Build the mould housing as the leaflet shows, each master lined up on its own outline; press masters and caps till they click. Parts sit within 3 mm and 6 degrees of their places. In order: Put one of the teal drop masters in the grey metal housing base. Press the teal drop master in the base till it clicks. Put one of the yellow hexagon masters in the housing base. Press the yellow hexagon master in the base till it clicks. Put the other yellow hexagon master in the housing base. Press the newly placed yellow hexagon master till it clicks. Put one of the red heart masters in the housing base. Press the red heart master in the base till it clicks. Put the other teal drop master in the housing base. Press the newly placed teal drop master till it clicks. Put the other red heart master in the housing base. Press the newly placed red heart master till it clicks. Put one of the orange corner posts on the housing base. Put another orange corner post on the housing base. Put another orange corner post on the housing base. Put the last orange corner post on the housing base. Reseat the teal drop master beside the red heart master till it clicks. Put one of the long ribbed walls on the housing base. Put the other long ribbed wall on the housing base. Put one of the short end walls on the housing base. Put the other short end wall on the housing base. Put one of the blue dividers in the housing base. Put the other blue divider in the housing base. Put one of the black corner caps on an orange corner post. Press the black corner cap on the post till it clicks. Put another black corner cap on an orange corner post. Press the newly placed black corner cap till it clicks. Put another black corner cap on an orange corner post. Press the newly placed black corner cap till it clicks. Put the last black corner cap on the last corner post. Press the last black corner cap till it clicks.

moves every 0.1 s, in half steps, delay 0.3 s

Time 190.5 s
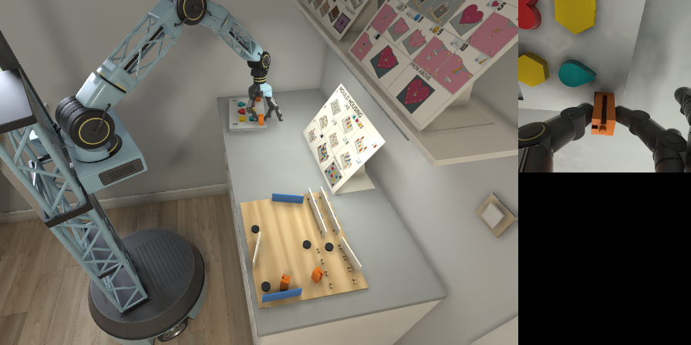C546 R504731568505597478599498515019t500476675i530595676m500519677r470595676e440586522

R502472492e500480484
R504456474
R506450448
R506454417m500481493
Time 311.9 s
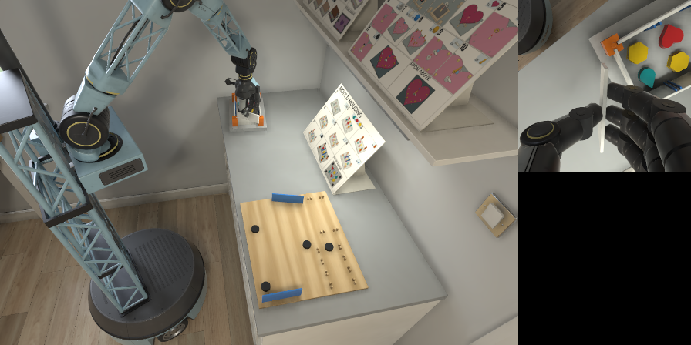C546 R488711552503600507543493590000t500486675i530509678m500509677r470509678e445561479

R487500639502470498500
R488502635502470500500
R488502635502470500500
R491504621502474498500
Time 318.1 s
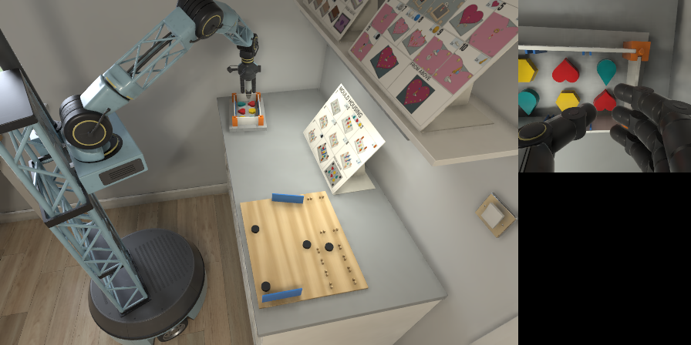C546 R487719605500600510493490599018t500478676i530520678m500519678r470519679e454590507

R533500372498504502500e511464416
R536500371e508468418
R536500371498504502500e507470415
R536500371e505474415
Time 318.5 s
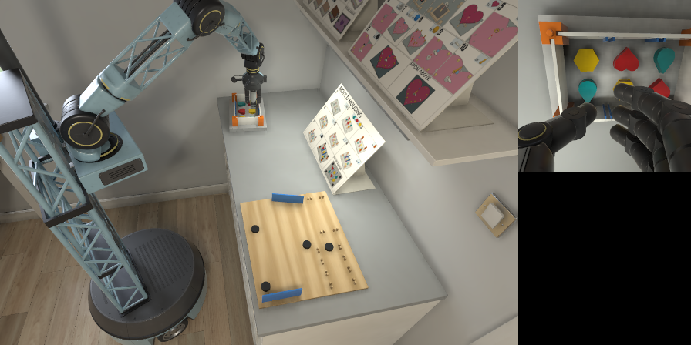C546 R494718579500599510495490599018t500478676i530520678m500519678r470519679e458580489

R536500371498504502500e503476416
R536500371498504500500e500478418
R536498371498504500500
R536500369
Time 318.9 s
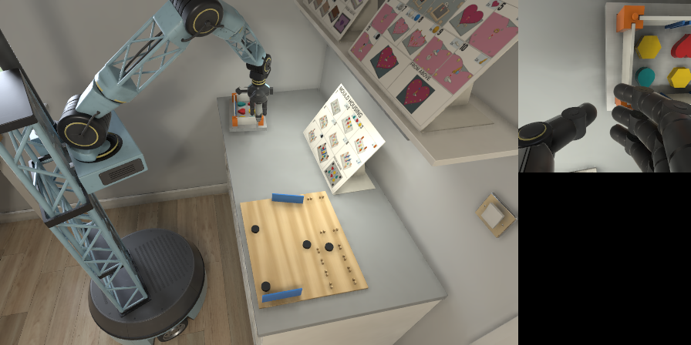C546 R500718557500600510497490599018t500478676i530520678m500519678r470519679e460574472

R536500371500504502500
R536500371
R536500371498504500500
R536502371498504500500
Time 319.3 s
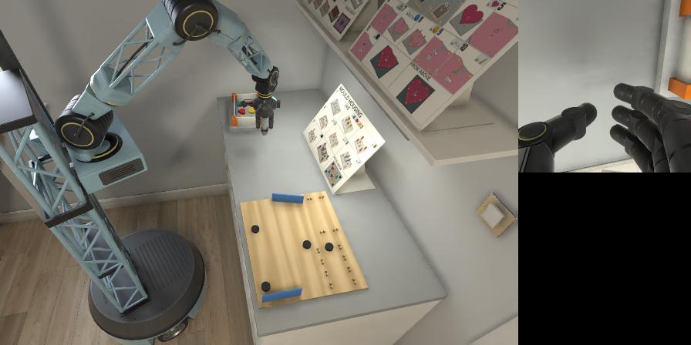C546 R508718530501600509499491600018t500478676i530520678m500519678r470519679e459569455

R535500373e494502419
R536500371500504502500
R536502369
R535506373498504500500
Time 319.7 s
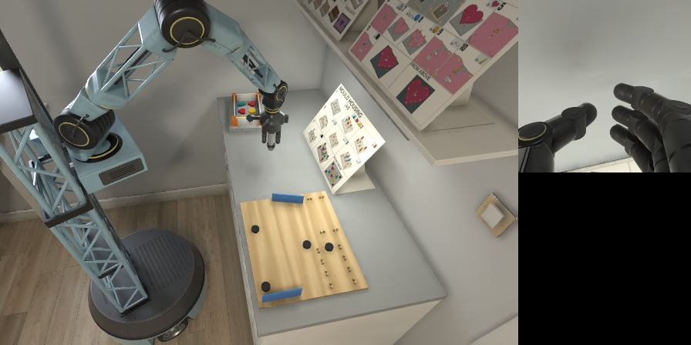C546 R515718504501600509502491600018t500478676i530520678m500519678r470519679e458567439

R535508373498504500500
R535508373
R535512373500504500500e492520426
R530516386e497524434
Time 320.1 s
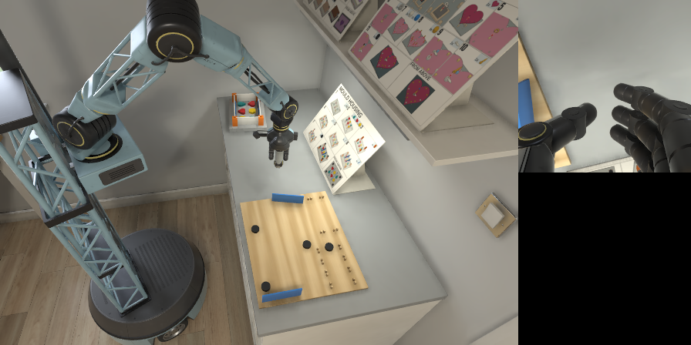C546 R524719475500600509505491600018t500478676i530520678m500519678r470519679e456569422

R524518403498502500500e500524447
R517518434498502500500
R511518461
R506512483
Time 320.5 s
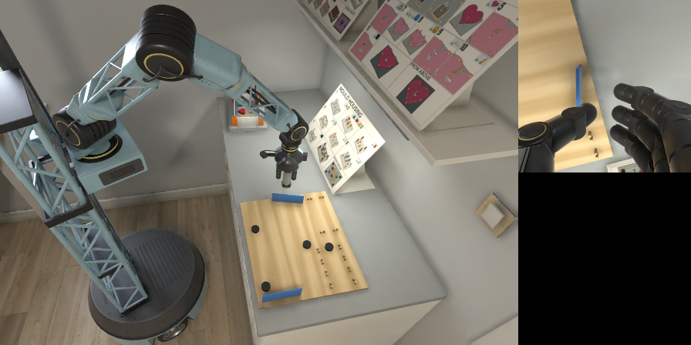C546 R530721453500600509507491599018t500478676i530520678m500519678r470519679e455573408

R503504495
R500500500
hold
hold
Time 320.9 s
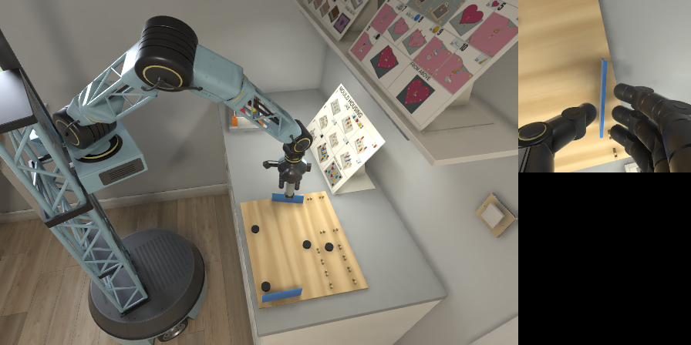C546 R533725443500600509508491599018t500478676i530520678m500519678r470519679e456576403

R498516502
R496532501
R496540501
R498532502
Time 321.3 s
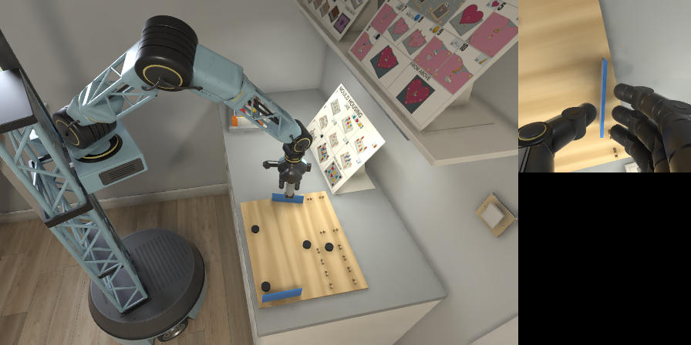C546 R533725443501600508508492599018t500478676i530520678m500519678r470519679e456576403

R498518500
R500506500
hold
hold
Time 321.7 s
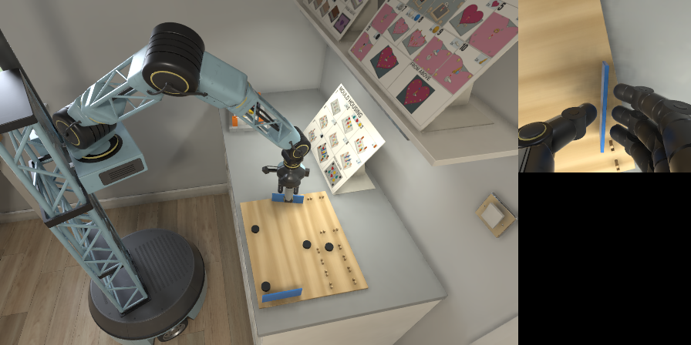C546 R532732444501600508508492599018t500478676i530520678m500519678r470519679e459579403

hold
Rt500503500i500496499m500497500r500495499
Rt500504500i500495499m500496500r500494499
Rt500504500i500495500m500496500r500494499
Rt500504500i500496500m500496500r500495500
Rt500504500i500496500m500496500r500496500
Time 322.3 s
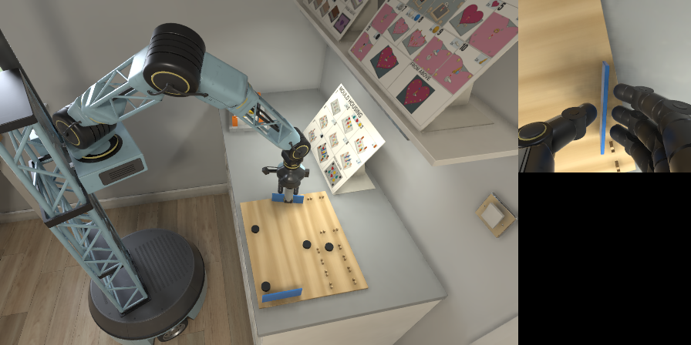C546 R532732443501600508508492599018t500478676i530519678m500519678r470519679e459580403

Rt500504500i500495500m500496500r500496500
Rt500504500i500496500m500496500r500495500
Rt500499500i500495500m500496500
Rt500499500i500501500m500495500r500501500
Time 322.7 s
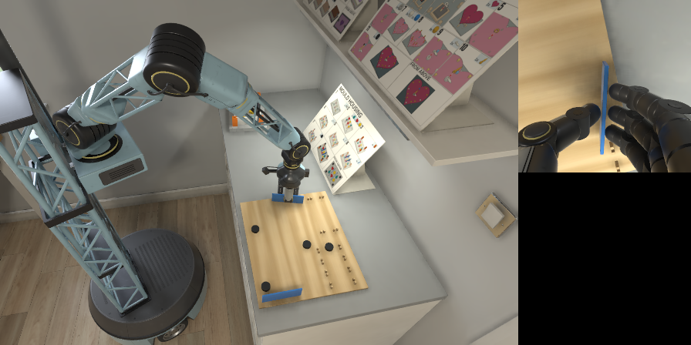C546 R532732443501600508508492599007t500483676i530513678m500514678r470511678e459580403

Rt500504498i500499499m500499499r500498499
Rt500513495i500496498m500497498r500495498
Rt500519492i500491496m500494496r500491496
R500492500t500519492i500490496m500492496r500490496
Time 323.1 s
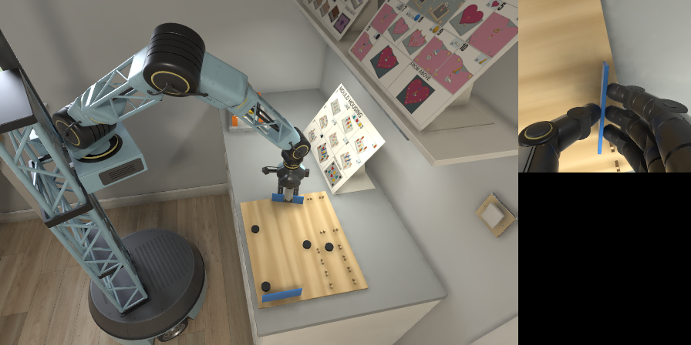C546 R532732443501600508508492599003t500483676i530510678m500509678r470509678e459580403

R500480500t500517492
R496462509m500491497
R490448526500498500500
R484440554i500490496r500489495
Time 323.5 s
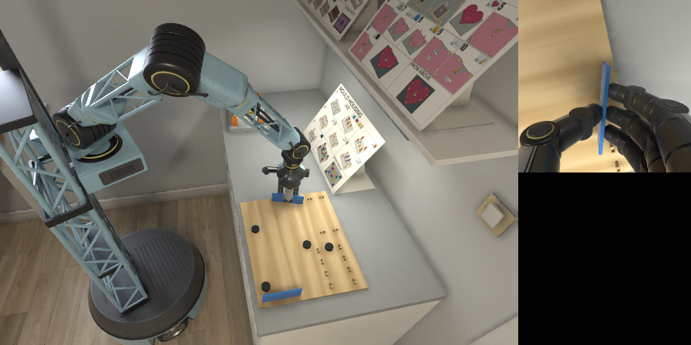C546 R532732443501600508508492599000t500487675i530510678m500510677r470509678e459579403

R475440584500498500500
R467448607500496500500
R460458620e489466559
R459468626500496502500
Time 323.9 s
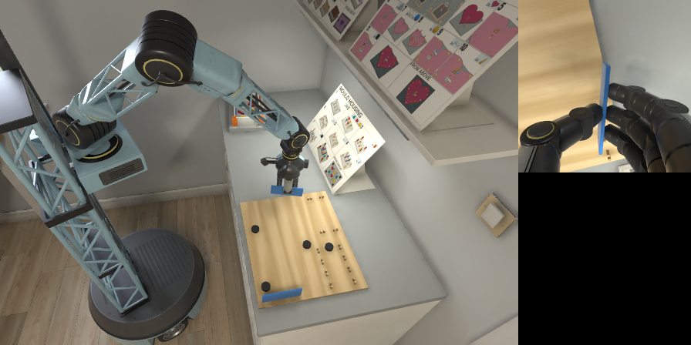C546 R530722448501600508507492599000t500487675i530510678m500509678r470508678e455573406

R459478628500496502500
R460484630500494500500
R458490630502494500500
R459494628
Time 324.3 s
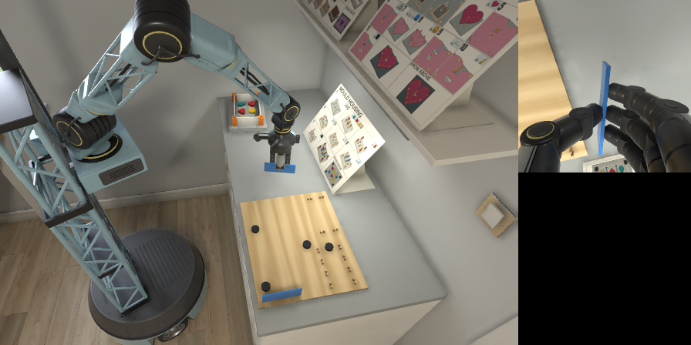C546 R524714468501600508505492600000t500487675i530510678m500509678r470508678e452565419

R459498628502496500500e511502570
R458500632e512506573
R458500630500496500500
R458498630500496500500
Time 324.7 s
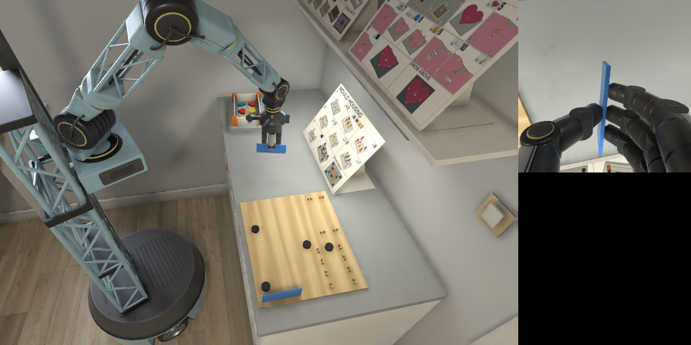C546 R515711494500600508501492600000t500487675i530510678m500509678r470508678e453563434

R458498630502494500500
R458500630
R461500628502496500500
R458500630500496500500e504522583
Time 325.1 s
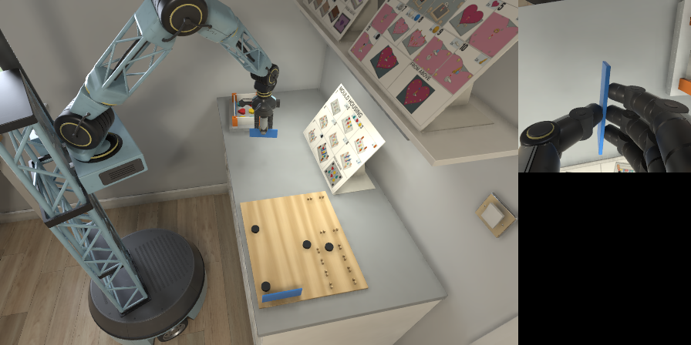C546 R507711520500600508499492600000t500487675i530510678m500509678r470508678e454564450

R458498630500496498500e502524580
R459500628500496498500
R459502626502496500500
R462506614502496500500
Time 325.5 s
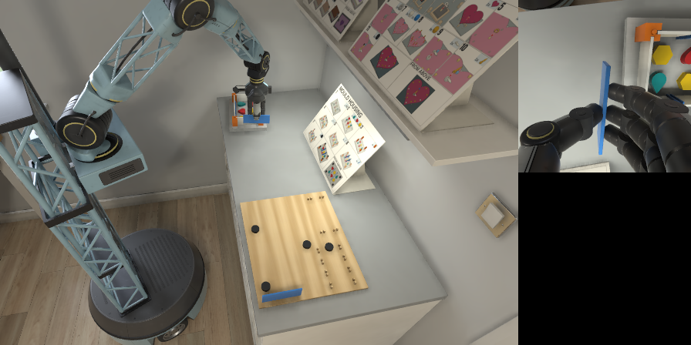C546 R497711550499600508496492600000t500487675i530510678m500509678r470508678e455567467

R468510595502496500500
R479514565
R488518536
R495516515
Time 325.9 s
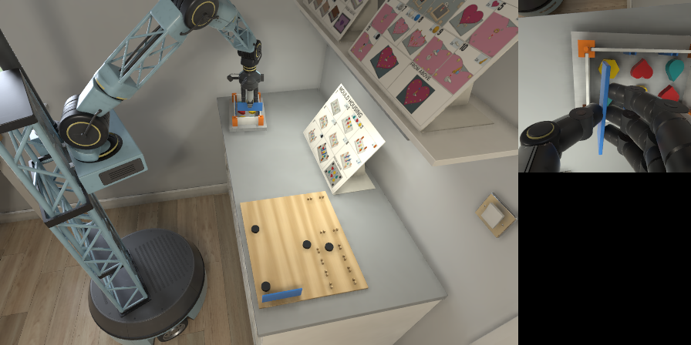C546 R488712575499600508493492599000t500487675i530510678m500509678r470508678e455573483

hold
R500502500500498498500
hold
hold
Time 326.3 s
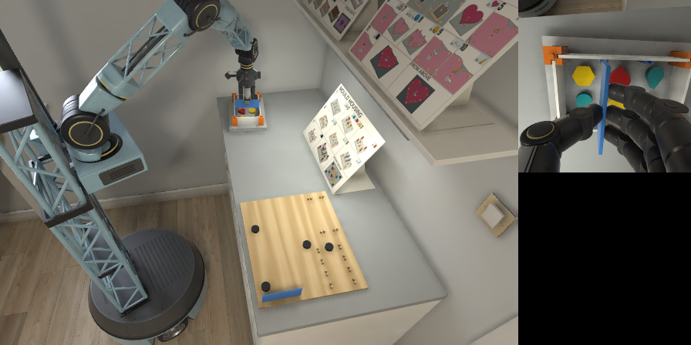C546 R485715584499600508492492599000t500487675i530510678m500509678r470508678e455577491

hold
hold
R500498498
hold
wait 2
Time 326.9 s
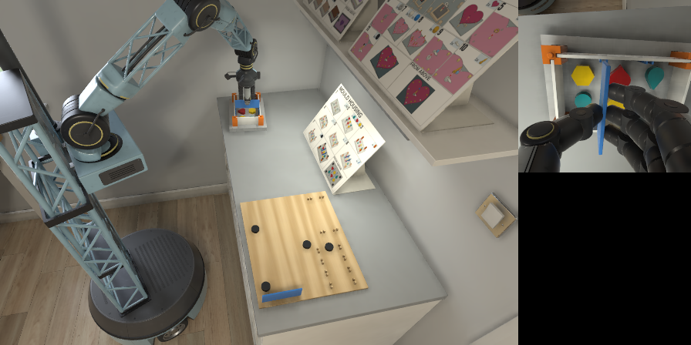C546 R485715585499600508491492599000t500487675i530510678m500509678r470508678e455577491

R500502500502498500500
R500506500504496501500
R500506500504494501500
R498506502504496501500
R498504502
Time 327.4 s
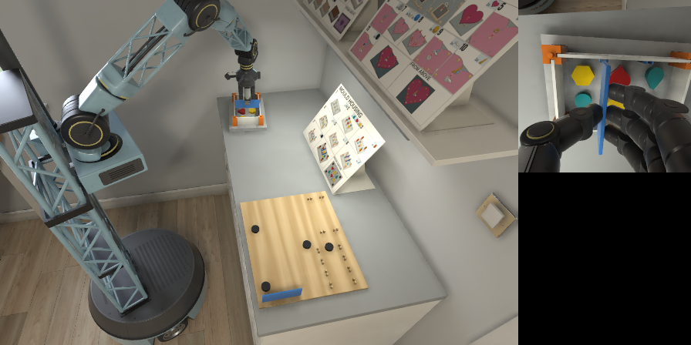C546 R485716584499600509490491599000t500487675i530510678m500509678r470508678e455577491

R500504500
R502506498
R500508498
R500508500
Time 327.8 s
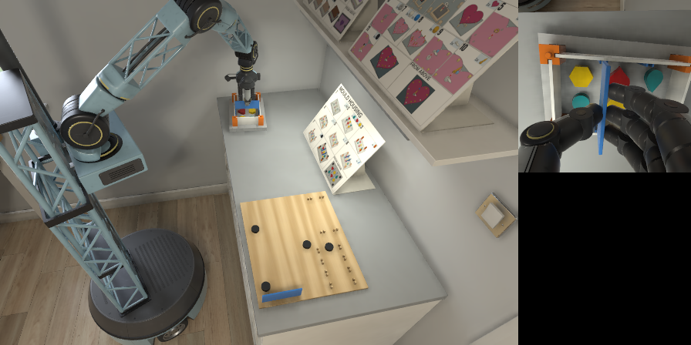C546 R485717585498599511488489599000t500487675i530510678m500509678r470508678e456578489

R500508500
hold
hold
hold
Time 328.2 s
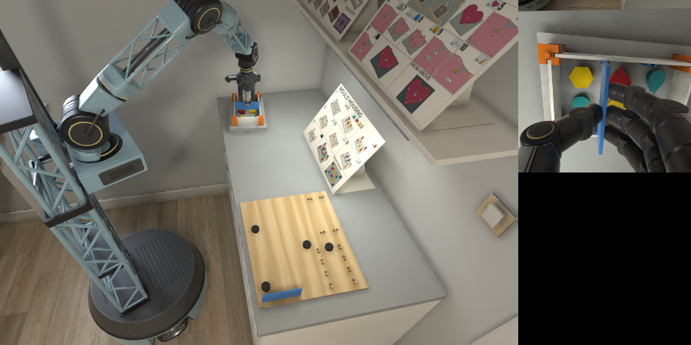C546 R485718585498599511488489599000t500487675i530510678m500509678r470508678e457579490

R500512500
R500524500
R500536500
R500538500
R500534500
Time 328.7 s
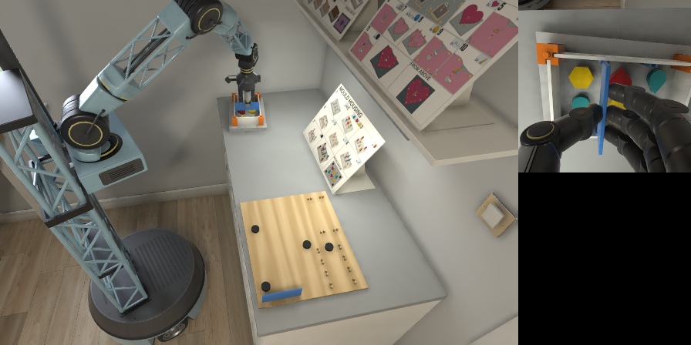C546 R485719585498599511488489599000t500487675i530510678m500509678r470508678e457579490

R500526500
R498516500
hold
hold
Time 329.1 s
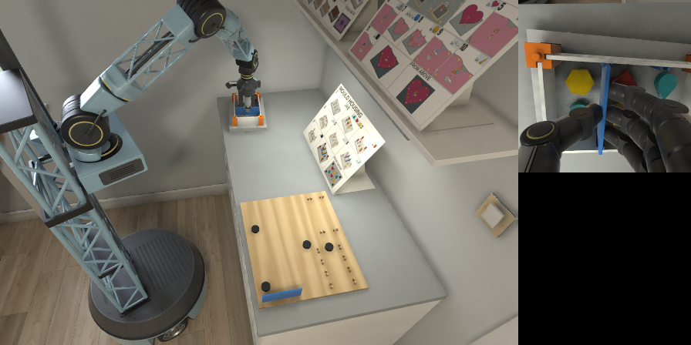C546 R485727585498599511488489599000t500487675i530510678m500509678r470508678e459583493

Rt500512495i500492496m500494497r500492496
Rt500504498i500497499m500498499r500497499
Rt500499500i500501500m500501500r500501500
hold
Ri500501500m500501500r500501500
Rt500499500i500501500m500501500r500501500
Rt500497500i500503500m500503500r500503500
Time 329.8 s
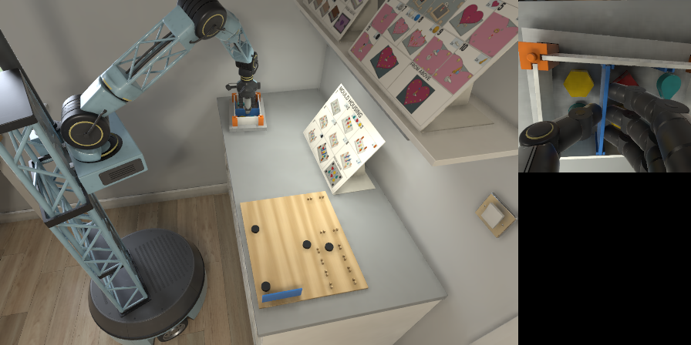C546 R485729585499599511488489599001t500485675i530511678m500510678r470509678e459584493

Rt500492500i500508500m500508500r500509500
Ri500506500
Rt500496500
hold
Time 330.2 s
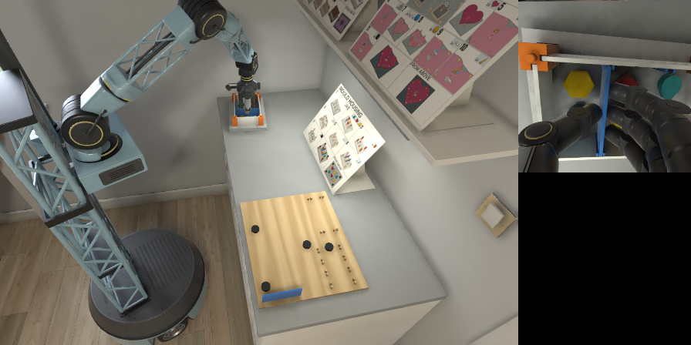C546 R485729585498599511488489599005t500484675i530513678m500512678r470511678e459584493

Ri500501500
hold
hold
R500484500e502496490
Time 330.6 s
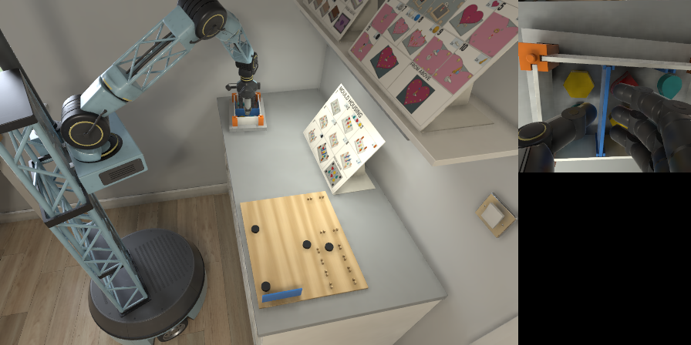C546 R485729585498599511488489599018t500478675i530519678m500519678r470519678e459584493

R500470498
R502458492
R502458482
R508464457
R512474427
R515486397500498500500
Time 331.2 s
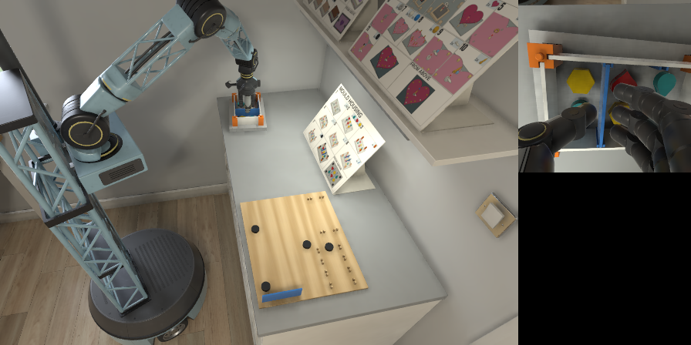C546 R485724584498599511488489599018t500478675i530519678m500519678r470519678e459582491

R519496379
R520500367498498502500
R522500366e502474408
R520500367e498476407
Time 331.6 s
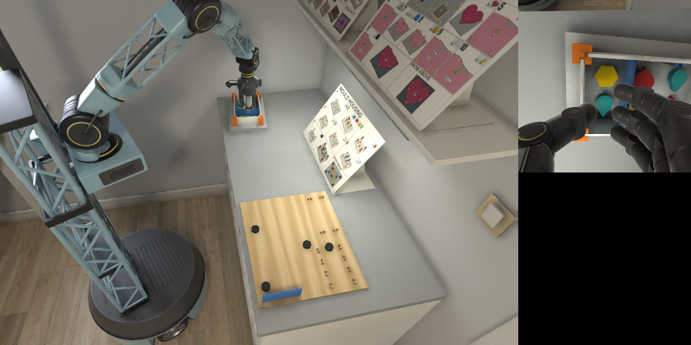C546 R488719571499599512488488599018t500478675i530520678m500519678r470519678e457574480

R520500367e496478409
R520500367498498502500
R520500367
R520500365
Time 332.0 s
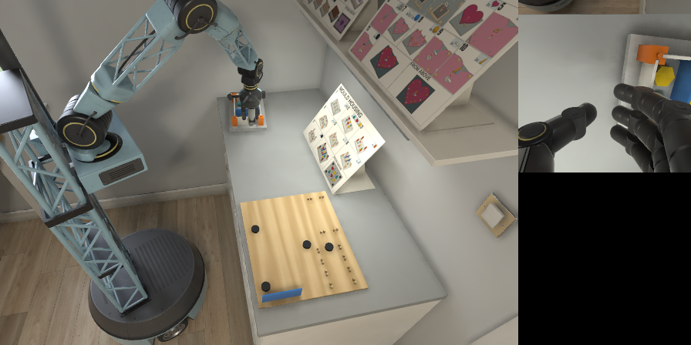C546 R492718544499599511487489598018t500478675i530520678m500519678r470519678e457568462

R520500365
R522500366498498500500
R522500368
R520500367e480498409
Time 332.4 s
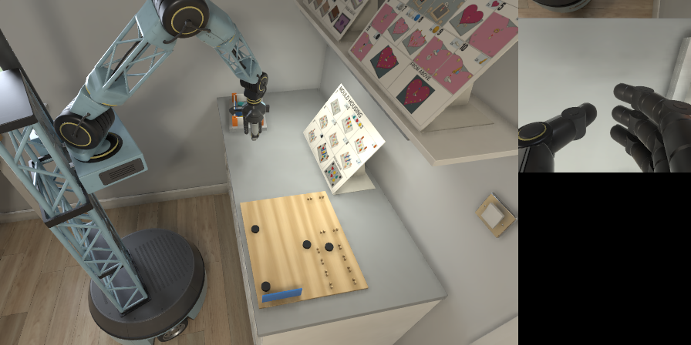C546 R496718517498599511486489598018t500478675i530520678m500519678r470519678e455564444

R518502367
R520502365
R522500368498498502500
R520500367
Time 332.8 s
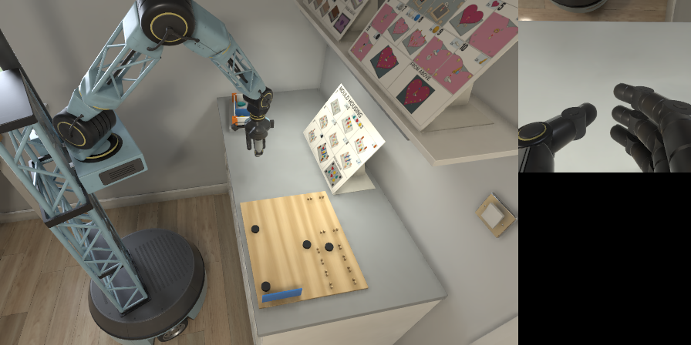C546 R501718490499599510485490598018t500478675i530520678m500519678r470519678e451562427

R520500367
R520500367
R520500367498498500500e471514422
R520500367
